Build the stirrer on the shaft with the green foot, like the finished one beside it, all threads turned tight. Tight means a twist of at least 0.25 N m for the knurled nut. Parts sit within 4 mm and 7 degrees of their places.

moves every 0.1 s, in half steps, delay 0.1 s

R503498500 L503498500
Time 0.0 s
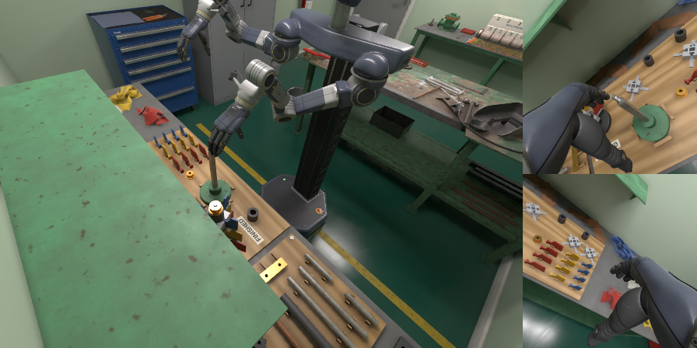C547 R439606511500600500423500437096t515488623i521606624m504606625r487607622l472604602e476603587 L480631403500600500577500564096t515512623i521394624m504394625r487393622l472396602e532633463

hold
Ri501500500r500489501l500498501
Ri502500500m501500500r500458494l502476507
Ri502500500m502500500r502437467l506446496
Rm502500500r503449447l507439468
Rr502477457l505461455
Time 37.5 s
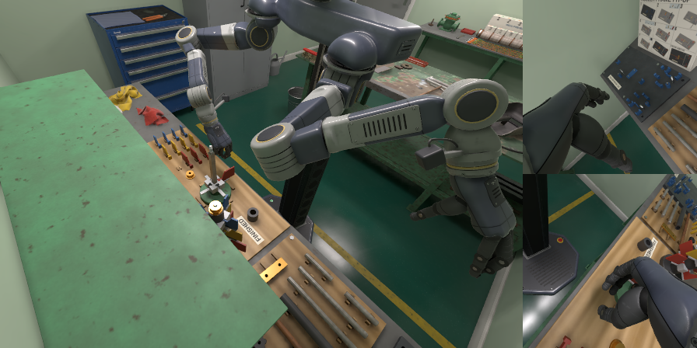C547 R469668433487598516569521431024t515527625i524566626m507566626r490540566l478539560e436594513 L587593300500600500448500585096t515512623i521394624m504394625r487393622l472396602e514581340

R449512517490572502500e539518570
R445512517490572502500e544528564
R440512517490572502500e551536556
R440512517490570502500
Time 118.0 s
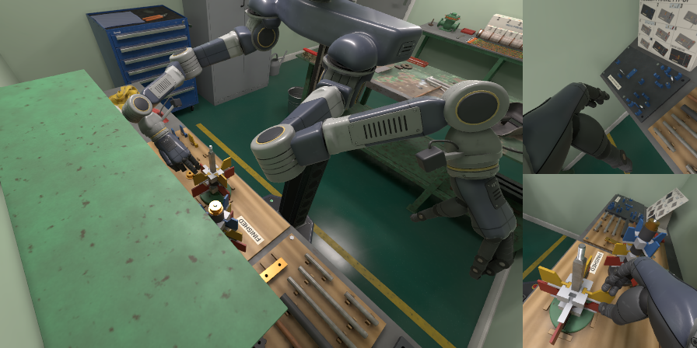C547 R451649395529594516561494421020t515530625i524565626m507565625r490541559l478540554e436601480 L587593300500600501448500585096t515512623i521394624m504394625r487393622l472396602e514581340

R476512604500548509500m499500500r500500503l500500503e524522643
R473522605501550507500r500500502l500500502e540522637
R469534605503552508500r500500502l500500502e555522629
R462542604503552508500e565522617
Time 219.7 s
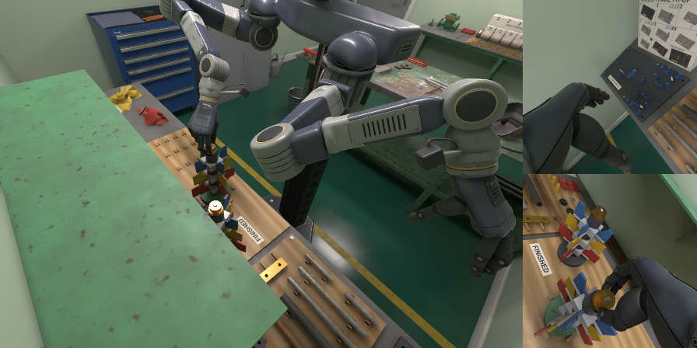C547 R466633398500600500469500405024t514525624i524563626m506564626r489543556l478542551e433554487 L587593300501600500448500585096t515512623i521394624m504394625r487393622l472396602e514581340

R501502503501600498500e513522402
R501502503503604499500
R503502504502592501500e527512404
R503500504502568501500e528500429
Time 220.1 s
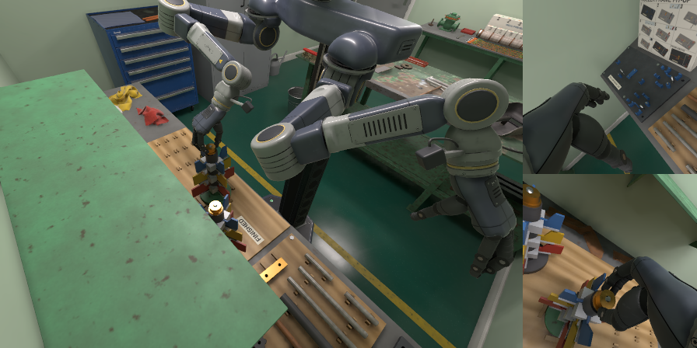C547 R466633399500600499414499449024t514525624i524562625m506564626r489543556l478542551e435560468 L587593300500600500448500585096t515512623i521394624m504394625r487393622l472396602e514581340

R503500504501540498500
R503500504501518498500
hold
hold
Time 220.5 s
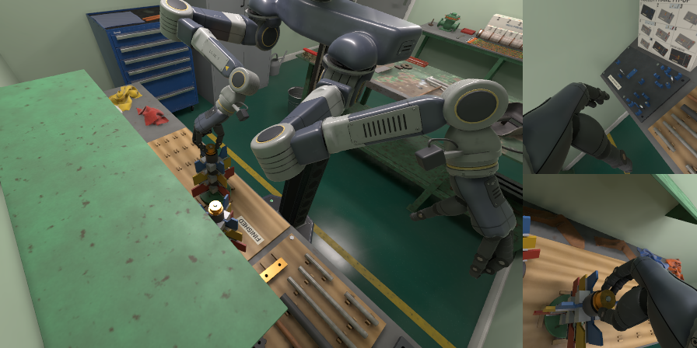C547 R466633399499600500404499473023t513525624i524562625m506564626r489543556l478542551e439560459 L587593300500600500448500585096t515512623i521394624m504394625r487393622l472396602e514581340

Rt505520494i498491497m500488495r500500499
Rt505519495i498492497
Rt504515496i499494498m500490496
Rt501506499i500497499m500496499
R504500502499496497500t499500500i501500500m500501500r500500501
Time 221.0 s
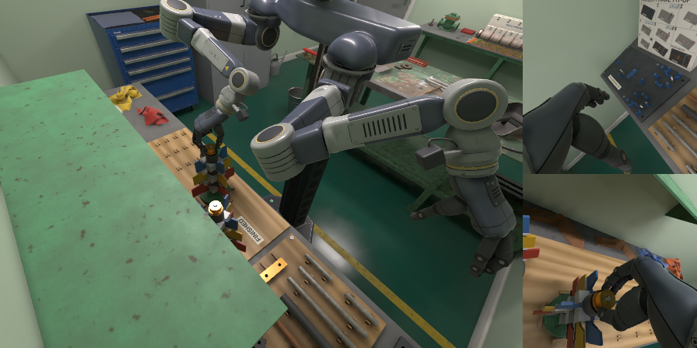C547 R466633399499600500404499473024t514524624i524563625m506564626r490543556l478542551e439560459 L587593300500600500448500585096t515512623i521394624m504394625r487393622l472396602e514581340

R504500502499482497500t499498500i500502500m500502500
R504500502500464500500t500497500i500503500m500504500e486488533
R501500503500434500500t500496500i499504500m500504500
R500500504500408500500t501495500i499508500m500509500r500499502l500500502e470484597
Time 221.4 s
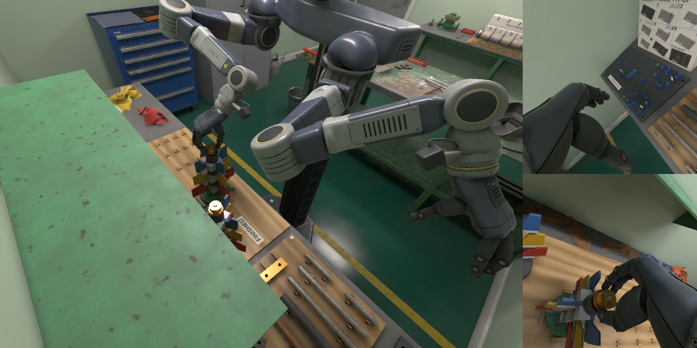C547 R466633399500600500408500460029t513522624i524565625m506566626r490543557l478542551e438559462 L587593300500600500448500585096t515512623i521394624m504394625r487393622l472396602e514581340

R500500504500396500500t501498500m500506500r500497504l500499503e476482608
R500500504500396500500t501500500m500504499r500498506
R501498503498412499500t501502500m500500499r500500504l501498505e496478576
R502498501498430499500r500500503e505464545
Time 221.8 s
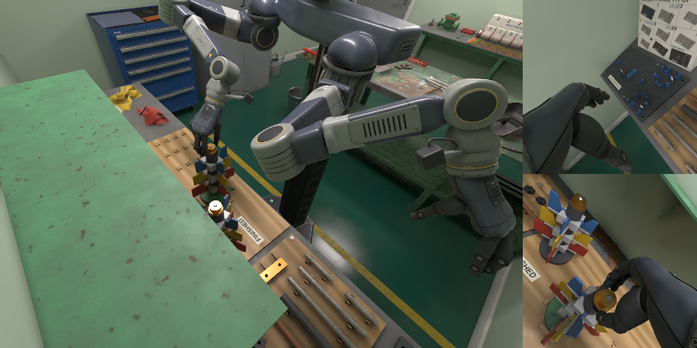C547 R467633399500600501458501409040t514519624i524573625m506574626r490540560l478541554e433556482 L587593300500600500448500585096t515512623i521394624m504394625r487393622l472396602e514581340

R502498501500440500500r500500502l501500503
R502498501500442500500r500499503l500500502
R499498502498444499500r500500502
R498498504498444499500r500500502e489542519
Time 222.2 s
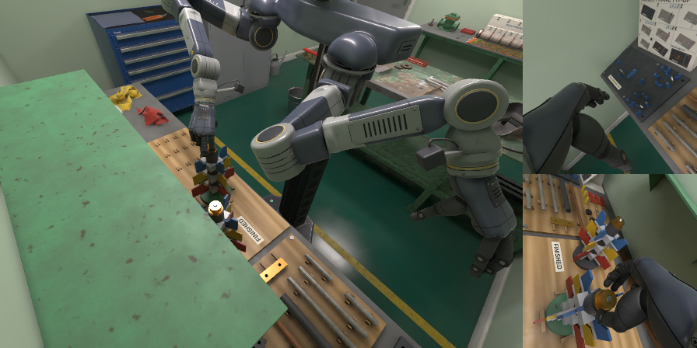C547 R467633398499600501505501400038t515520624i523573625m506573625r490540564l478540558e434550489 L587593300500600500448500585096t515512623i521394624m504394625r487393622l472396602e514581340

R500500504500444500500l501500501
R503500504500440500500
R505498504500430500500e488588492
R503498504500420500500e494574471
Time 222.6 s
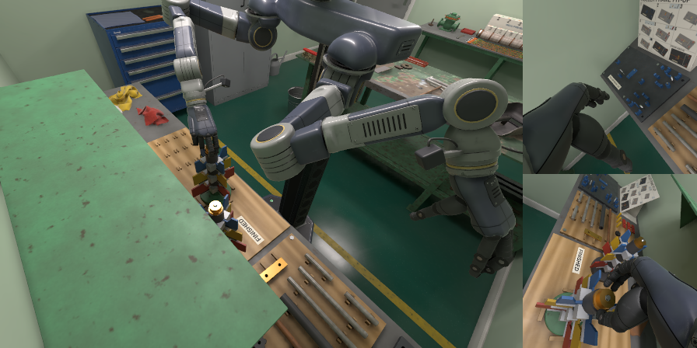C547 R467633398500600500546501411038t515520624i523573625m506573625r490540566l479539559e431563492 L587593300500600500448500585096t515512623i521394624m504394625r487393622l472396602e514581340

R504500502500410500500
R504500502500400500500e507542423
R503500504500394500500e514522402
R503500504499392502500e522504397
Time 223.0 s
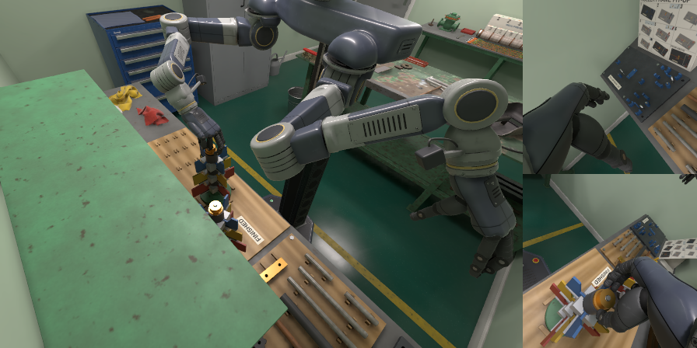C547 R467633399500600500591500458038t515520624i523573625m506573625r490540566l479539560e431576482 L587593300500600500448500585096t515512623i521394624m504394625r487393622l472396602e514581340

R502500505499392502500
R502498505501394503500e538494396
R500498504502412501500
R500498504502440501500e527490444
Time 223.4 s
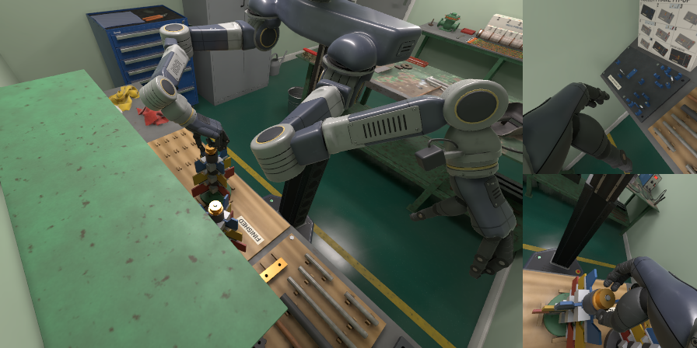C547 R467633399500600500594500535038t515520624i523573625m506573625r490540566l479539560e437577461 L587593300501600500448500585096t515512623i521394624m504394625r487393622l472396602e514581340

R499500506499466502500
hold
hold
hold
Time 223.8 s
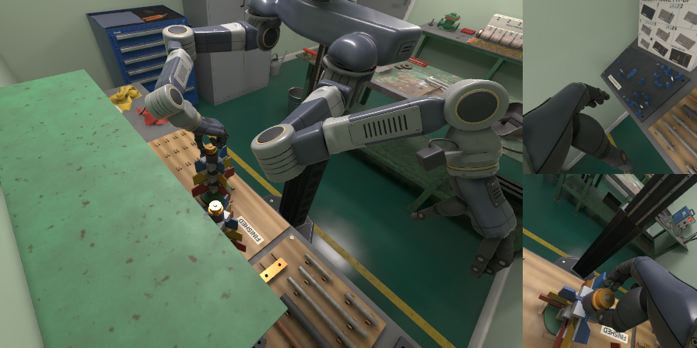C547 R467633399500600500579500562038t515520624i523573625m506573625r490540566l479539560e440576454 L587593300500600500448500585096t515512623i521394624m504394625r487393622l472396602e514581340

hold
hold
Re502514496
Re502528501
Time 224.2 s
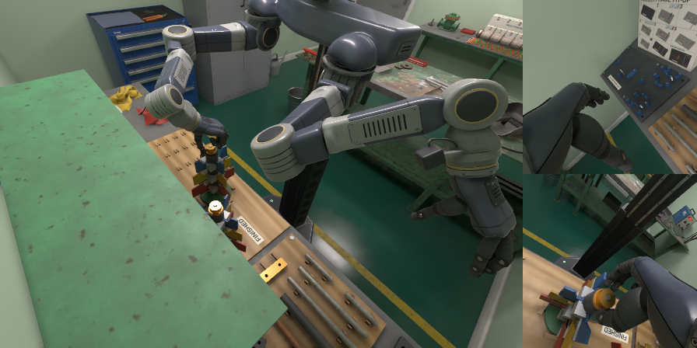C547 R467633399500600500579500561038t515520624i523573625m506573625r490540566l479539560e441575454 L587593300500600500448500585096t515512623i521394624m504394625r487393622l472396602e514581340

Rt500505500i500495500m500495500
hold
R501498503500502500500t500505500i500495500m500495500
Rt500499500i500495500m500495500
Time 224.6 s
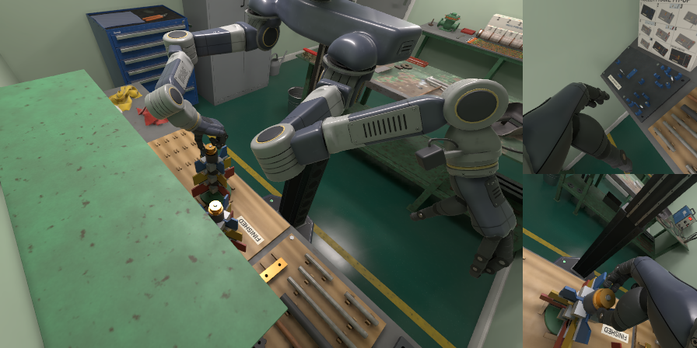C547 R467633399500600500579500561033t515523624i523571625m506571625r490540566l479539560e441579454 L587593300500600500448500585096t515512623i521394624m504394625r487393622l472396602e514581340

R503498504500502500500t500499500i500495500m500495500
Ri500495500m500495500
R500500504500502500500i500500499m500495500
Rt500504499i500498499m500499499
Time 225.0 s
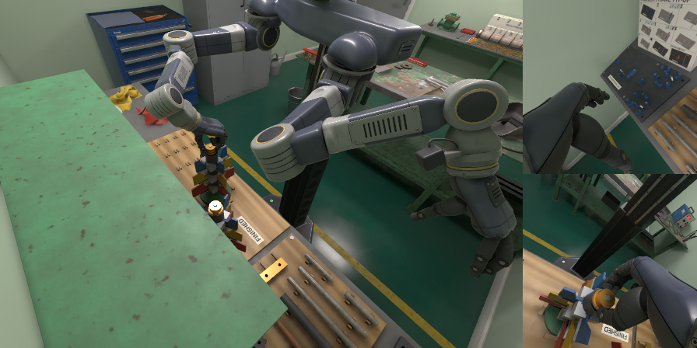C547 R467633399500600500580500560027t515523625i524565626m506565625r490540566l479539560e440579454 L587593300500600500448500585096t515512623i521394624m504394625r487393622l472396602e514581340

R499500502500502500500t501514497i499493498m500495498r500500498l500500498
Rt502523493i499489497m500491495r500500497
R501498503499508502500t502518495i499490497m500491496l501500497
R501498503499526502500m499490496r500500497
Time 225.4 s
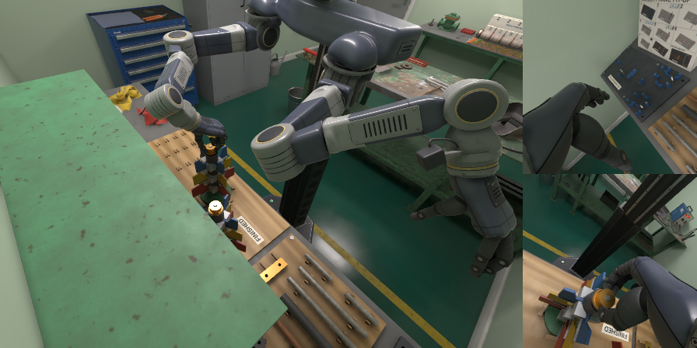C547 R467633399500600500581500559025t515525624i524564625m506565625r490540565l479540559e440579455 L587593300500600500448500585096t515512623i521394624m504394625r487393622l472396602e514581340

R501498503500548500500t503517496r500500497l501501498e482506536
R501500503498576499500t503519495i498489497m499489495l500500498
R501500503497598501500t504521494m500489495r500500497l500500498
R500500504499606502500t504524493i497488496m500488495l500500498
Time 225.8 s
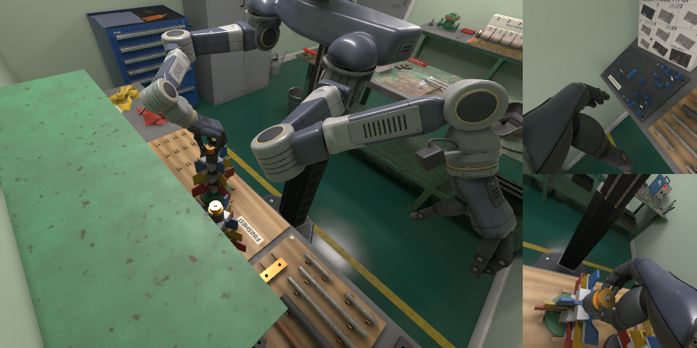C547 R467633399500600500596500527023t514526624i525564625m506564625r490540561l479540555e436581463 L587593300500600500448500585096t515512623i521394624m504394625r487393622l472396602e514581340

R500500504500606500500t504525492i497487496r500501497l500501498e479514601
R501500503500606500500r500501497l500501498
R501500503500604500500l500501498e491488587
R501500503500598500500e493460570
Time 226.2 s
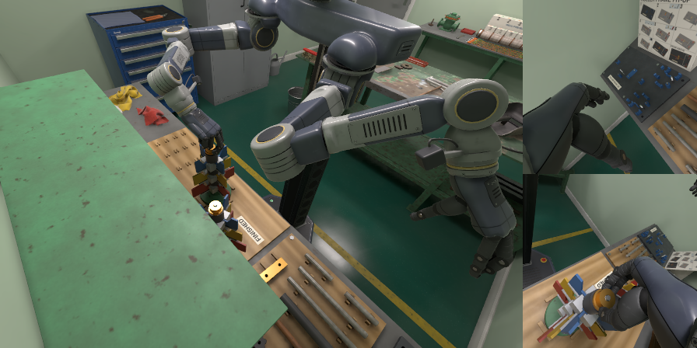C547 R467633398500600500587500451023t513526624i524563625m506564625r490541558l478541553e431584484 L587593300500600500448500585096t515512623i521394624m504394625r487393622l472396602e514581340

R501500503500590500500r500501499l500501499e495406542 Le496502503
R501500503499580502500e500388518
R501500503499570502500t506525492r500501499
R503500504500564500500
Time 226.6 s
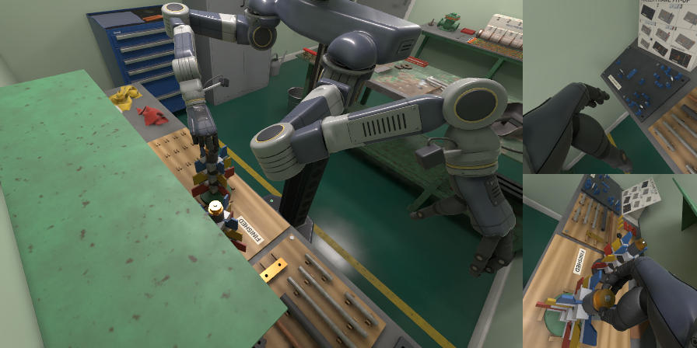C547 R466633398500600500537500407023t513526624i524563625m506564625r490542557l478542551e430568494 L587593300501600500448500585096t515512623i521394624m504394625r487393622l472396602e514581340

R503500504503564499500
R503500504503566499500
R503500504500566500500e501498461
R503500504500572500500t507524492r499501500
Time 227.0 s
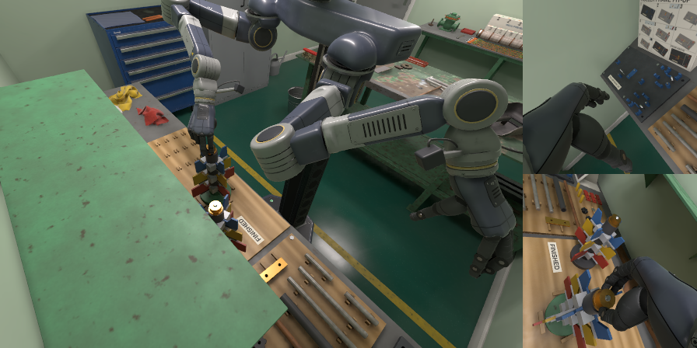C547 R466633399500600500490500401023t513526624i524563625m506564625r490542556l478542551e432559491 L587593300501600500448500585096t515512623i521394624m504394625r487393622l472396602e514581340

R503500504500586500500e507514421
R504500502502600501500
R504500502502604501500e522516386
R504500502502596501500
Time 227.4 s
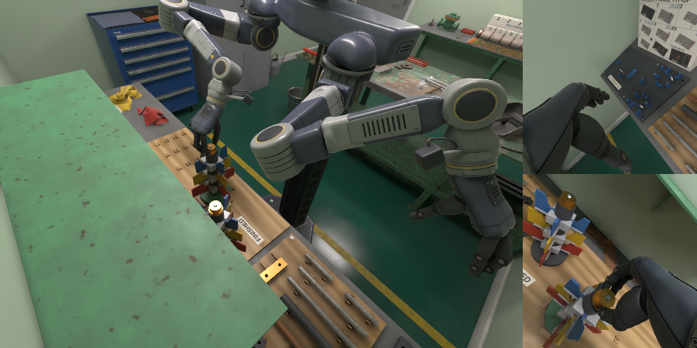C547 R466633399500600499434500425023t514526624i524563625m506564625r490543556l478542551e433561476 L587593300501600500448500585096t515512623i521394624m504394625r487393622l472396602e514581340

R504500502502572501500
R504498502500546500500e517510457
R502498501501522498500
hold
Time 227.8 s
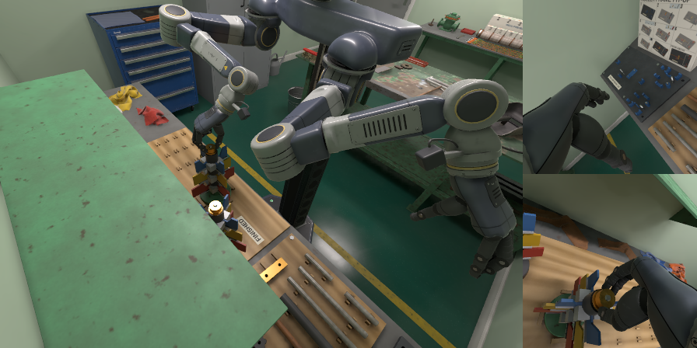C547 R466633399499600499405499470023t514526624i524563625m506564625r490543556l478542551e438564460 L587593300500600500448500585096t515512623i521394624m504394625r487393622l472396602e514581340

hold
hold
Rt505516496i498491497m500492497
R503500499500496500500t501504499i500498499m500498499
R503500499500480500500t500499500i500501500m500501500
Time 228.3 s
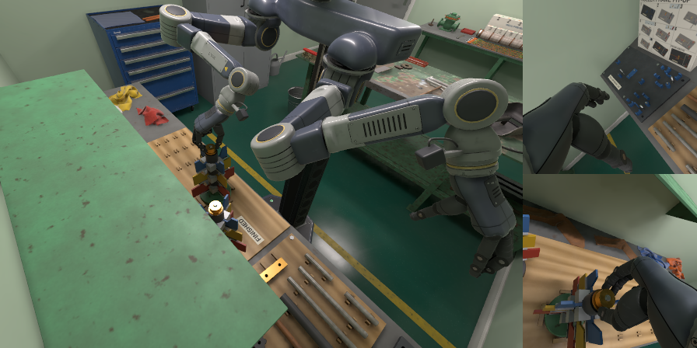C547 R466633399500600500404500473023t514525624i524563625m506564625r489543556l478542551e438564460 L587593300500600500448500585096t515512623i521394624m504394625r487393622l472396602e514581340

R503500499503460499500t500498500i500502500m500503500
R502500501503430499500t500497500i500503500m500504500e480484564
R502500501500406500500t501495500i500507500m500506500r500500501l500500501
R502498505500396500500t501494500i500508500m500508500r500499502l501498503e479486608
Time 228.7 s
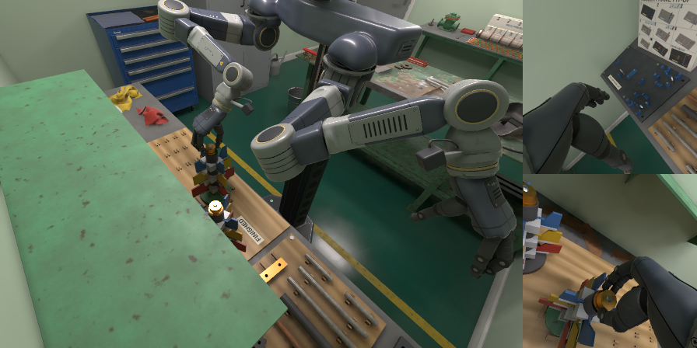C547 R466633398500600501422500438030t513522624i524567625m506568625r490543556l478542551e435562467 L587593300500600501448500585096t515512623i521394624m504394625r487393622l472396602e514581340

R502498505500398500500t501498500m500505500r500498506l501497504e486484602
R502500505498412499500i500502500r500499504l500499504e497476574
R501498503498428499500t501502500l500500503e504468546
R500498500501436498500r500500502l500500503
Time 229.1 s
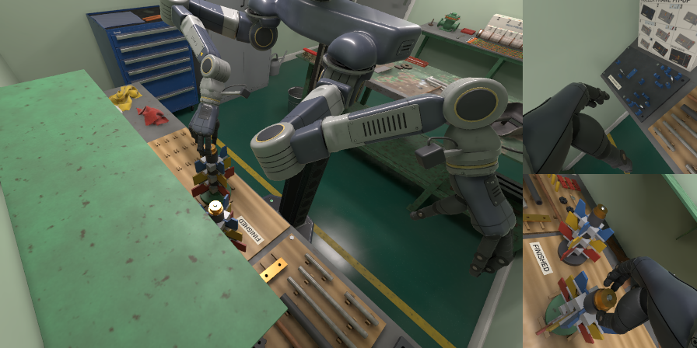C547 R467633399499600500480500402040t514519624i524573625m506574625r490541561l478540556e432558487 L587592300501600500448500585096t515512623i521394624m504394625r487393622l472396602e514581340

R501498498501440498500
R500498500498442499500r500500502
R499500502497442501500r500500502l501500501e491544513
R500500504500440500500r500500502l501500501
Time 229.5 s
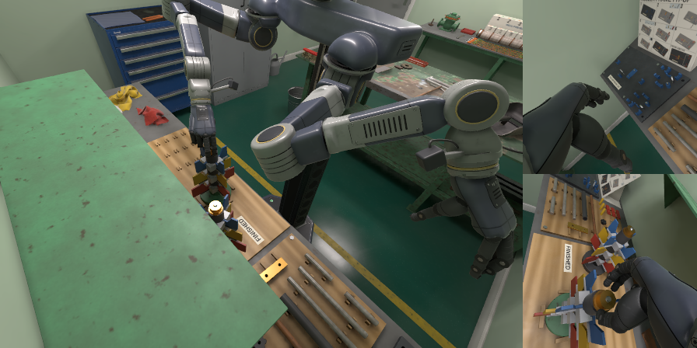C547 R467633398500600500524501403038t515520624i524573625m506574625r490541563l478539558e432557492 L587593300500600500448500585096t515512623i521394624m504394625r487393622l472396602e514581340

R503498504500434500500r500500502l501500501e491570496
R505498504498424499500
R505500503500414500500r500499501e498562459
R504500502500404500500
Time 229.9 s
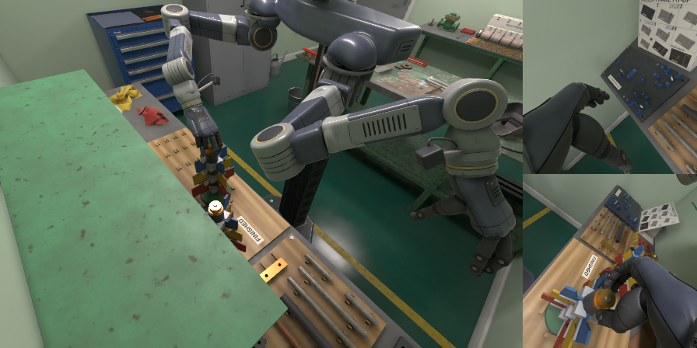C547 R467633399500600500569500428038t515520624i524573625m506574625r490541565l479539559e430571491 L587593300500600500448500585096t515512623i521394624m504394625r487393622l472396602e514581340

R502500501500396500500e511532410
R503500504500392500500e519514398
R502500505499392502500
R502500505499394502500e533492396
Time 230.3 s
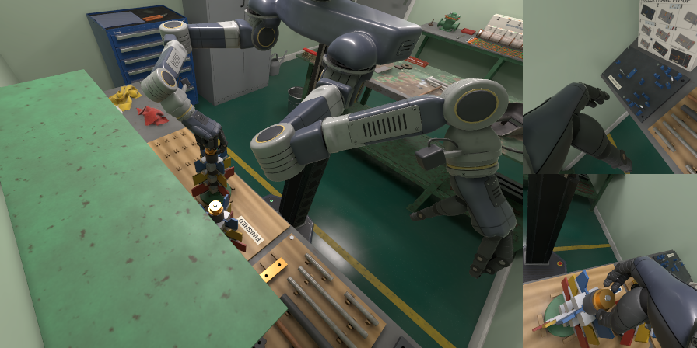C547 R467633399501600500600499497038t515520624i524573625m506574625r490540566l479539559e432578474 L587593300501600500448500585096t515512623i521394624m504394625r487393622l472396602e514581340

R502500505501400503500
R500498504501426503500
R500498504499454502500e520490459
R497498505499478502500
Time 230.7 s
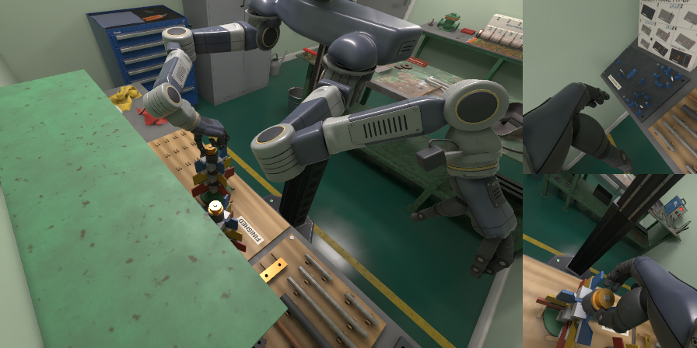C547 R468633399501600500585499553038t515520624i524573625m506574625r490540566l479539559e439577456 L587593300500600500448500585096t515512623i521394624m504394625r487393622l472396602e514581340

hold
hold
hold
Rt500504500i500495500m501495500
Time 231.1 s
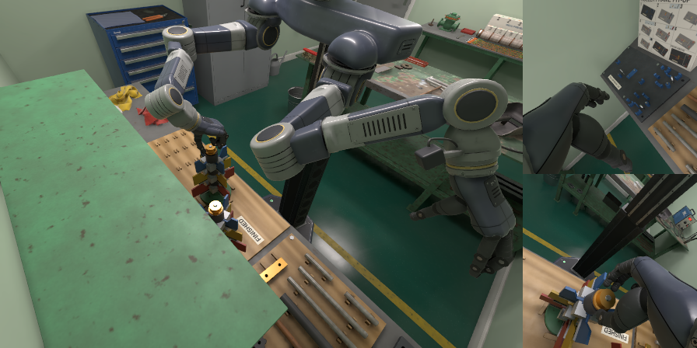C547 R467633399500600500579500561038t515520624i524573625m506574625r490540566l479539559e441576454 L587593300501600500448500585096t515512623i521394624m504394625r487393622l472396602e514581340

hold
R503500504500502500500t500504500i500495500m500495500
Rt500503500i500495500m500495500
R500498504500502500500t499500500i500495500m500495500
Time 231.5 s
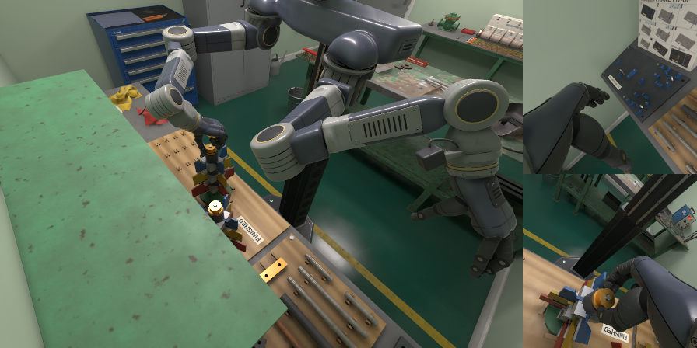C547 R467633399500600500580500561030t515524624i524568625m506568625r490540566l479539559e441576454 L587593300500600500448500585096t515512623i521394624m504394625r487393622l472396602e514581340

R500498504500502500500t500498500i500497500m500495500
R501500503500502500500i499500500m500494500
R501500503500502500500t500501500i499498499m500498499
R499500502499502502500t501511498i499494498m500495497r500500499l500500499
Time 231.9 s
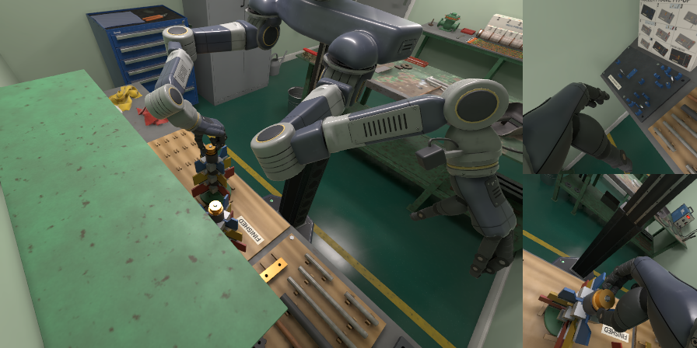C547 R467633399500600500580500560028t515522624i524566626m507564626r490540566l479539559e440576454 L587593300500600500448500585096t515512623i521394624m504394625r487393622l472396602e514581340

R499500502499506502500t502521495i499489497m499491495r500500497l500500497
R499500502500520500500t502523494i499488497m499488495
R499500502498540499500t502524493i498487496m499486494r500500497e484504528
R501500503497568501500i498487496r500500497l501501498
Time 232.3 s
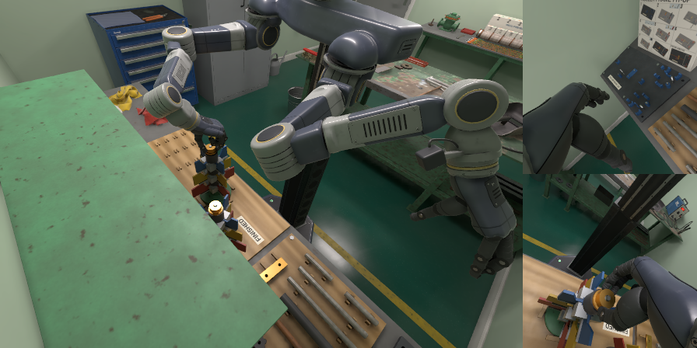C547 R467633399500600501586500551024t515525624i524564625m506565625r490540563l478539557e440577456 L587593300500600500448500585096t515512623i521394624m504394625r487393622l472396602e514581340

R499500502499594502500l501501498e467506582
R499500502500606500500r500500497l501501498
R499500502498608499500e475502601
R499500502498608499500t505524492r500501497l500500498e482488600
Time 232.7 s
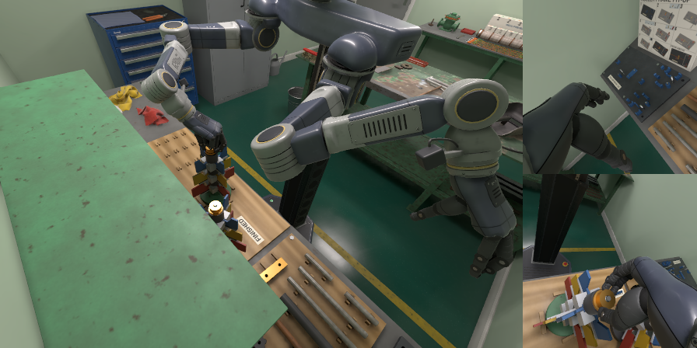C547 R467633399500600501599501485024t513525624i524564625m506565625r490540560l479541554e433578472 L587593300500600500448500585096t515512623i521394624m504394625r487393622l472396602e514581340

R499500502500606500500
R499500502500598500500r500501498l500500498e495456569
R499500502497586501500e502420546
R501500503499576502500
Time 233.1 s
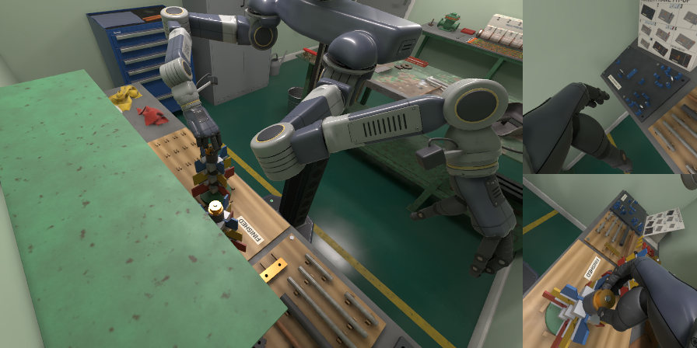C547 R467633398500600500562500422024t514525624i524564625m506565625r490541557l479541552e430572490 L587593300500600500448500585096t515512623i521394624m504394625r487393622l472396602e514581340

R500500504500564500500r500501499l500501499e516406495
R500500504500556500500
R502500505500552500500t504521494i498488496m499487495r500501499e522426473
R502500505500552500500t504524493i498487496r499501499e512468479
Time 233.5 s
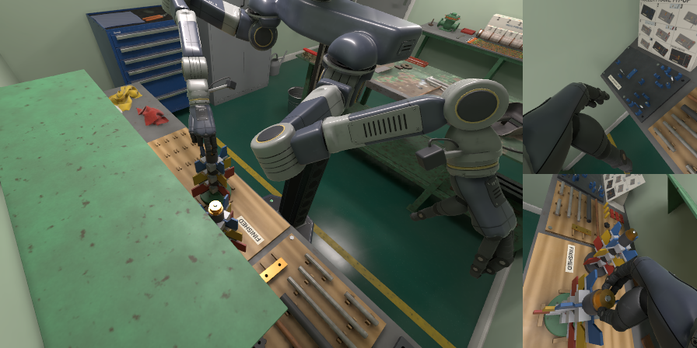C547 R466633398499600500520500402024t515525624i524564625m506565625r490542556l478542551e433552491 L587593300500600500448500585096t515512623i521394624m504394625r487393622l472396602e514581340

R502502505501556498500t504521494i498488496r499502499e495520488
R502502505501562498500t504524493i498487496e483560489
R502502505500564500500r500501500e482574478
R502500505502576501500
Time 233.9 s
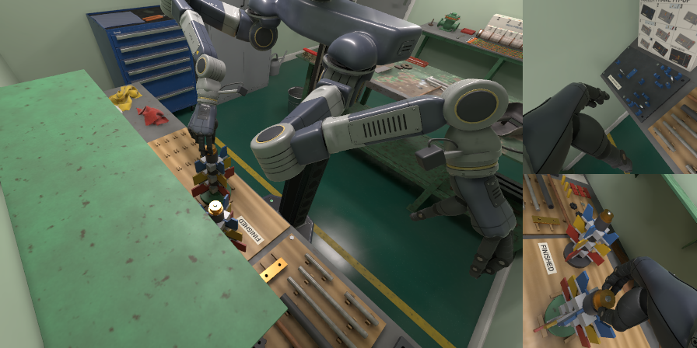C547 R466633398500600500478500402024t514525624i524564625m506565625r490543556l478542551e433553488 L587593300500600500448500585096t515512623i521394624m504394625r487393622l472396602e514581340

R503500504503592499500
R503502504500602500500e514520398
R503502504500604500500
R503500504503588499500e529506409
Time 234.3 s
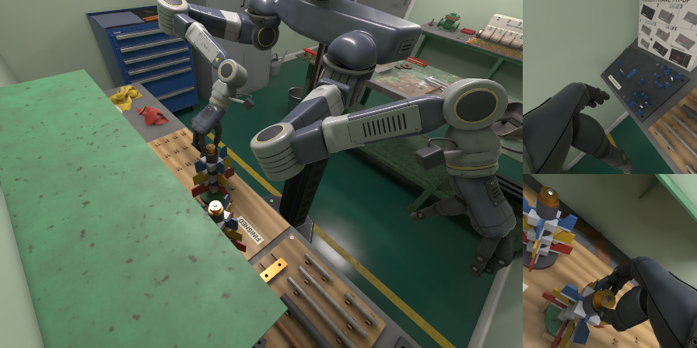C547 R466633399500600499422499438024t514525624i524564625m506564626r490543556l478542551e434561473 L587593300501600500448500585096t515512623i521394624m504394625r487393622l472396602e514581340

R503500504503562499500
R503500504502534501500e514496467
R503500504501514498500
hold
